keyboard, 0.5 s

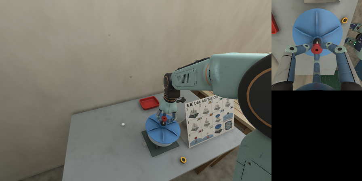R 164 495 384, 0 100 1, -20 1 -98, 26, tips 0 -21 146, 18 10 146, -19 11 147. Base. Camera 721, 0 61 79, 100 0 0

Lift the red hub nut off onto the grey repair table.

> a40 r12 s27 e6 x15 thumb 0 -5 3 index 6 3 3 middle -5 3 3
